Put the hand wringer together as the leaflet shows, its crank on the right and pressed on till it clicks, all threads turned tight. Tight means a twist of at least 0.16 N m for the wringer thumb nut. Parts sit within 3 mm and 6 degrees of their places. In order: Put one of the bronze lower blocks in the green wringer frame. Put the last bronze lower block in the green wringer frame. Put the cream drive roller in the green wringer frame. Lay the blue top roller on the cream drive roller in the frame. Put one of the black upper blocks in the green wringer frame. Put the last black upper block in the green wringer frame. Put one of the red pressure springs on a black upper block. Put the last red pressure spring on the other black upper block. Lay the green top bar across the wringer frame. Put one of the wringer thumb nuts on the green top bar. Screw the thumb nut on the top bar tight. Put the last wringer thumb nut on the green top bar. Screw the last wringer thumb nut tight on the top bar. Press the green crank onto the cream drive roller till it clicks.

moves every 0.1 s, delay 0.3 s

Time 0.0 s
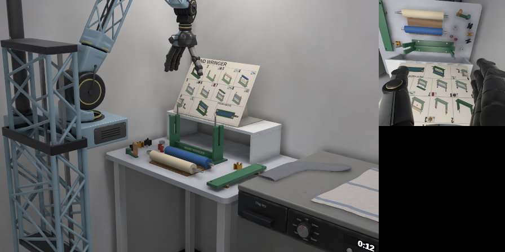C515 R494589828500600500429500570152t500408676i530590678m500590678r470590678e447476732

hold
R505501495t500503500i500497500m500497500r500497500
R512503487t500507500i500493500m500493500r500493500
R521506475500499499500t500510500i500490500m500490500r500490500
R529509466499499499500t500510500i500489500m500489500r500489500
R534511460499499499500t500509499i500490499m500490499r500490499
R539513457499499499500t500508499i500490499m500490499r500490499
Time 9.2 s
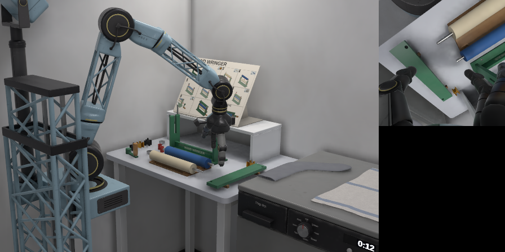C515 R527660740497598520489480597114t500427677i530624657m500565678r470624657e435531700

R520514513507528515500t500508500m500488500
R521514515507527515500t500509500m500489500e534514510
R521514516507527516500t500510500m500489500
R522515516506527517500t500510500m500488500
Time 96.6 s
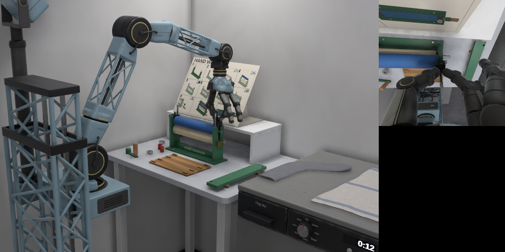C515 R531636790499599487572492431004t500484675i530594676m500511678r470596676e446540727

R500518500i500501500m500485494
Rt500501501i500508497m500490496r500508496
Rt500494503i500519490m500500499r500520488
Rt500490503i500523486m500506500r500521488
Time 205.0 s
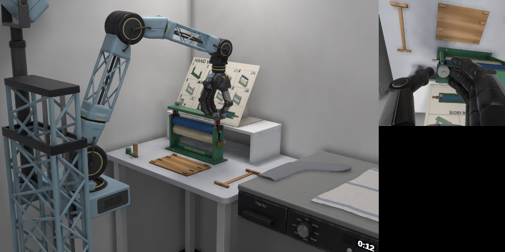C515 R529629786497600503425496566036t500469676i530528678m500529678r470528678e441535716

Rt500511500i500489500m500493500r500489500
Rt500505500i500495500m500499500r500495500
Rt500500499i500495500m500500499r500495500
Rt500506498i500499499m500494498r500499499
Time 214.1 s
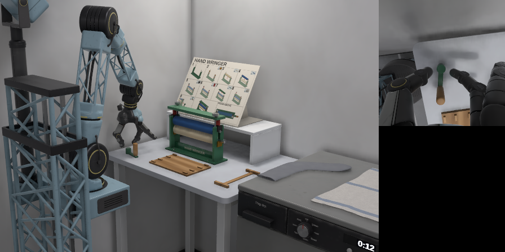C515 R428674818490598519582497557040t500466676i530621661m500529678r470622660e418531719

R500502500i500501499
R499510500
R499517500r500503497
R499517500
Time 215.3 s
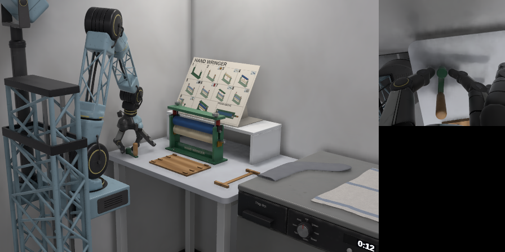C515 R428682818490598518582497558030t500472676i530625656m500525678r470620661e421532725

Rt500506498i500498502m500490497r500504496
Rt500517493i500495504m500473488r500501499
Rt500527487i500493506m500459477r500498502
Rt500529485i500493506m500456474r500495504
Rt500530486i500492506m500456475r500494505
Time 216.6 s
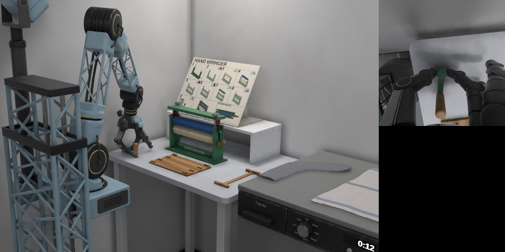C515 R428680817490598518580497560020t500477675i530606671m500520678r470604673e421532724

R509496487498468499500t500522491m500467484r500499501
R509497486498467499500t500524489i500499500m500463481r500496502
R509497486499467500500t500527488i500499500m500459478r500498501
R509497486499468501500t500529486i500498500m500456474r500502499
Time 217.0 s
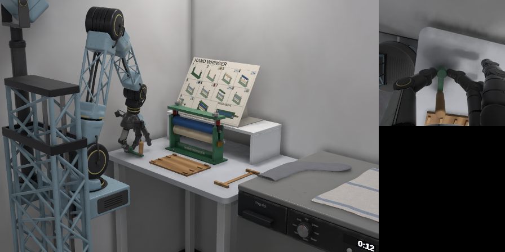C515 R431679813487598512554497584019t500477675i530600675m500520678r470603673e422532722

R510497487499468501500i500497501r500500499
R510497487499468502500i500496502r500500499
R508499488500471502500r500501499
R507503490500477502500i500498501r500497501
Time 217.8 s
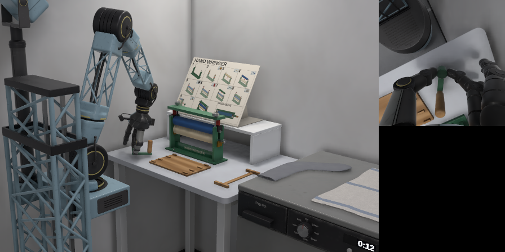C515 R438678802480598496470497595019t500478675i530595677m500520678r470601673e430533721

R500504500500500500500t500514495m500478491
Rt500499500m500499500r500501499
Rm500501500
hold
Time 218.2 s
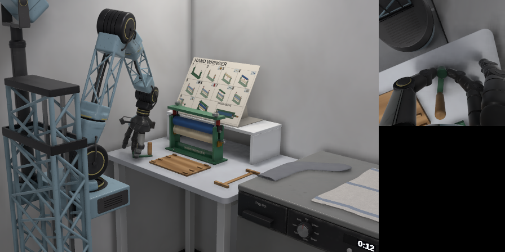C515 R438682802480598495466498594019t500478675i530594677m500520678r470597676e433534724

Rt500500499
Rt500499500m500500499
Rt500495500i500504498m500505500r500504498
Rt500493500i500516491m500507500r500514492
Rt500493500i500523487r500516490
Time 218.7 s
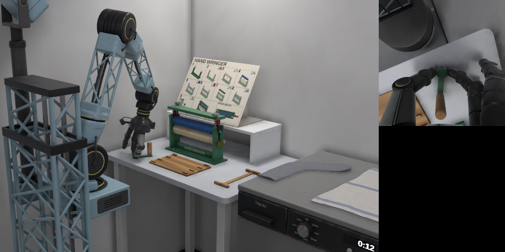C515 R438682802479598495466498594024t500476675i530594677m500523678r470598675e433534724

Rt500497500i500520488m500503500r500516489
Ri500515489r500514489
Rm500499500r500511492
hold
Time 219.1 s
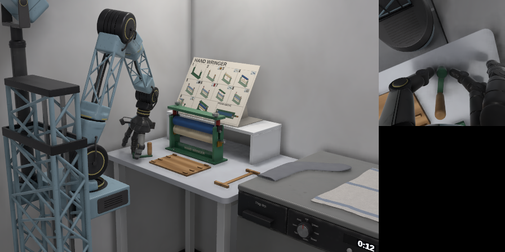C515 R438682802479598495466498594036t500469675i530613667m500529678r470611668e433534724

Ri500505496r500503497
hold
Ri500504496r500502498
Rr500503497
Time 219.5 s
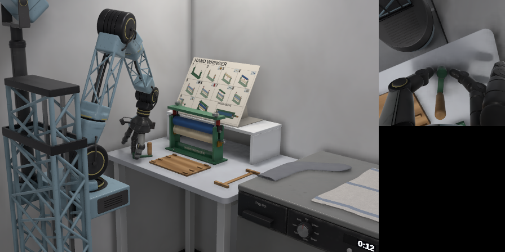C515 R438682802479598495466498594036t500469675i530620661m500528678r470624658e433534724

R500495500r500503497
R500488500r500505496
R500484500500503499500r500503497
R500486500500508498500t500499500m500501500
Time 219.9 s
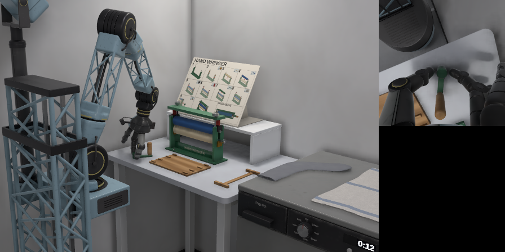C515 R438682802479598495466498594036t500469675i530624657m500528678r470621660e433534724

R500489500499515497500t500498500m500502500r500504496
R499491499499522495500r500503497
R499492499499527494500r500503497
R499492498500530494500r500503497
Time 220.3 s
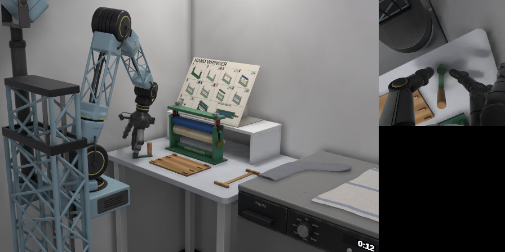C515 R438676802481598497474498597036t500469675i530625657m500529678r470620661e429533720

R499493499501531495500r500503497
R498493499501532496500r500506494
R498494499502531496500
R499495499503531496500
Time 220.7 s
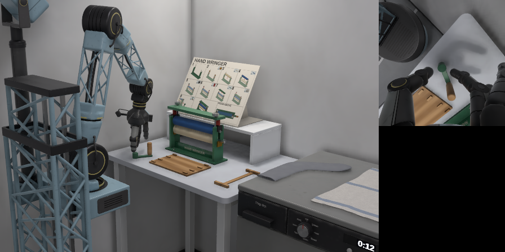C515 R438673801489599502515500599039t500467675i530625657m500530678r470618663e421530716

R499495499503531496500
R499496499504531497500
R499497499505531498500
R499497499505531498500
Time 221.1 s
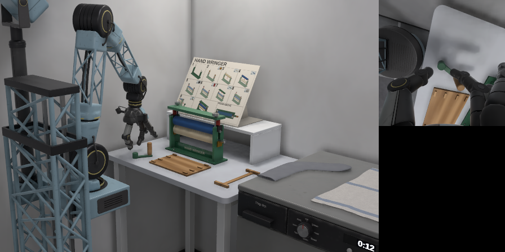C515 R437670801497600508558495581040t500467675i530625657m500530678r470619662e414529710

R499499500506531499500
R499500500507530499500
R499501498507529499500
R499502499507529500500r500503497
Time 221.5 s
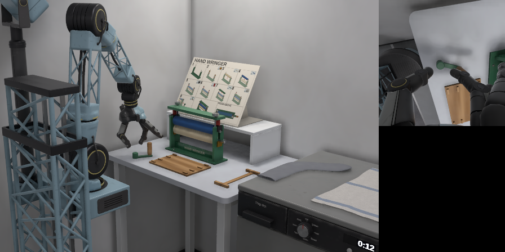C515 R437669801506599514588488546040t500467675i530625657m500530678r470619662e409528706

R499503499507528501500
R499503500508526501500r500503497
R499504500508525501500r500503497
R499505499508524501500
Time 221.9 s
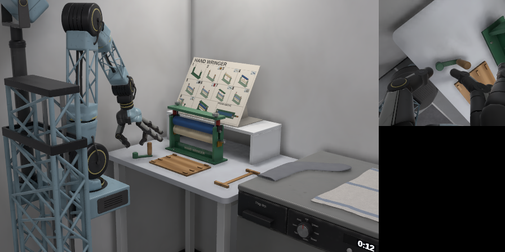C515 R437670801514597520599485503040t500467675i530625657m500530678r470618663e406527702

R499505500508523501500r500505496
R498504499508522501500
R499504499508520502500
R499504499508517502500r500505496
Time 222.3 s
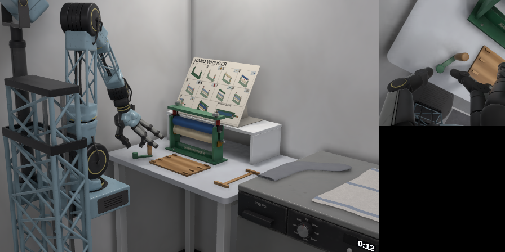C515 R437671801521595524593488466040t500467675i530625657m500530678r470616665e405527701

R500503500506513501500r500504496
R500502500504509501500
R500501500502505501500r500504496
R500500499501503500500r500503497
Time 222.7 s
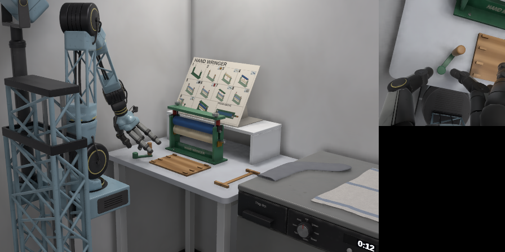C515 R437673801527592529580495441040t500467675i530625657m500530678r470621660e404527701

hold
R500500500
Rr500503497
hold
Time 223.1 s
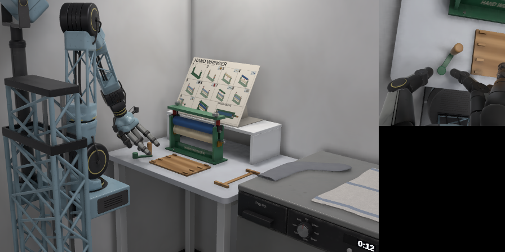C515 R437673801528591529576498435040t500467675i530625657m500530678r470621661e404527701

Rr500503497
Rr500503497
R500503500r500503497
R501512500500501500500r500503497
R502519501r500503497
R501519500
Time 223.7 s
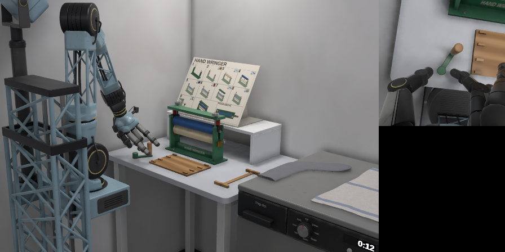C515 R437673801528591529576497435040t500467675i530625657m500530678r470618663e404527701

R500515499t500502500m500498500r500508493
R499509500t500504500m500495500r500509492
R500505500
R500502500t500504500m500495500
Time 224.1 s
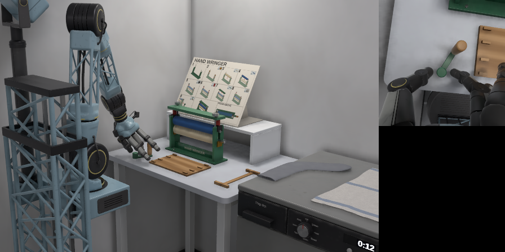C515 R438680801529591529575497434040t500467675i530625657m500530678r470616665e409528708

Rt500504500m500495500
R500500500t500504500m500495500
Rt500504500m500495500
Rt500504501m500495500
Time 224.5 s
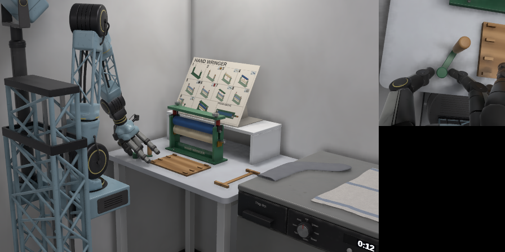C515 R437683801529591529575497434031t500471675i530625657m500525678r470620661e410528710

Rt500504501m500495500
Rt500501500m500496499
Rt500513495i500495504m500478491r500502498
Rt500523489i500493506m500463480r500499501
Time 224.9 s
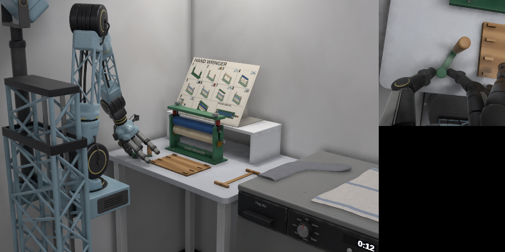C515 R437683801529591529575497434023t500475676i530625657m500521678r470620661e410528710

Rt500529486i500493506m500457475r500495504
Rt500522490i500492506m500465482r500492506
Rt500516493i500492506m500473487r500490507
Rt500510496i500492506m500480491
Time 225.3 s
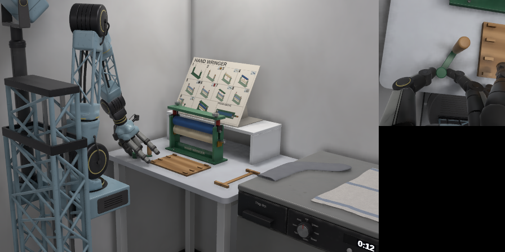C515 R437683801529591529575498434019t500476675i530621660m500518678r470618663e410528710

R500493500t500511496i500492505r500493505
R501483500i500492505m500480492r500494503
R505477498501501502500i500492505r500496502
R512478495503503504500i500492505r500499500
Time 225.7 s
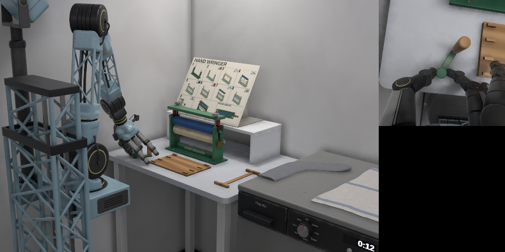C515 R437683801529591529575497434018t500477675i530612667m500518678r470609669e410528710

R518482492504504505500t500514495i500492504m500477490r500497501
R521487490505505506500t500517493m500473487r500496502
R523491490505505507500t500520492m500468484r500495502
R524492490505505507500t500523490i500497501m500464481r500495502
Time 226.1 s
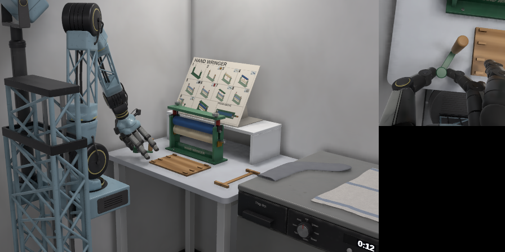C515 R439675800527592530574501433019t500476675i530603673m500518678r470604672e405527702

R524491489505505507500t500526488m500460477r500496502
R524491488505505507500t500527487m500458475r500496502
R525491488505505507500
R526492488504505508500
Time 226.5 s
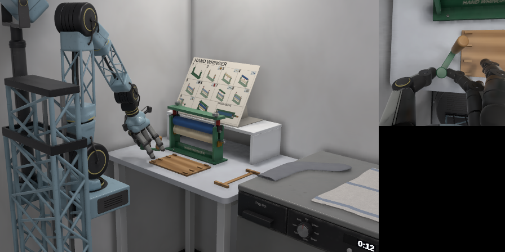C515 R448671796520592535568513428018t500477675i530597675m500518678r470598675e402527695

R526491488504506508500
R534489484506508511500
R544486479508509515500
R552483476509510518500
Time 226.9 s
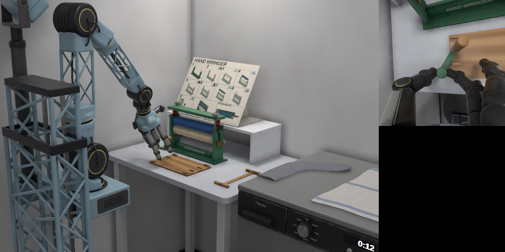C515 R458667791512591541560526425017t500478674i530595676m500518677r470595676e403527692

R555483475508511520500
R556483474508511521500
R557483474507511521500
R556483474506510522500
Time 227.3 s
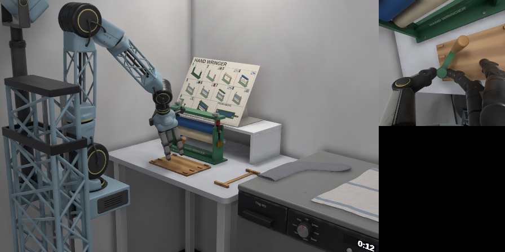C515 R475661783499587550543545422017t500478674i530595676m500518677r470595676e407527693

R556483474506510522500
R555486476505509523500
R552488478505508523500
R549493484504508522500
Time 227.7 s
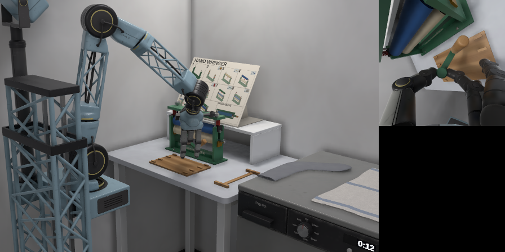C515 R498652772482578560513563423017t500478674i530595676m500518677r470595676e423529704

R544500491503507521500
R539507498503506521500
R536514505503505521500e560534508
R533523514503505521500e560535496
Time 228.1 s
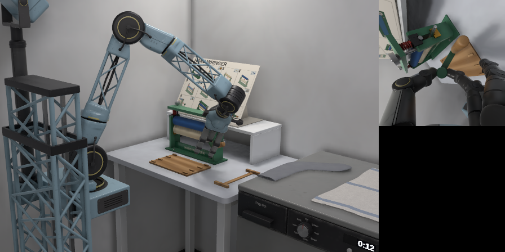C515 R518647764469566568486567428017t500478674i530595676m500518677r470595676e448537714

R529529520502505520500e556536492
R524529521502504517500e546537503
R517524519501503514500e535533511
R511518515501502510500e523524510
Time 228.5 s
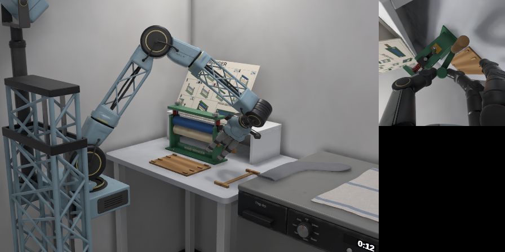C515 R536651765455550574457561433017t500478674i530595676m500518677r470595677e473550717

R507511509501502506500
R503506505500501503500
R501504503500501502500
hold
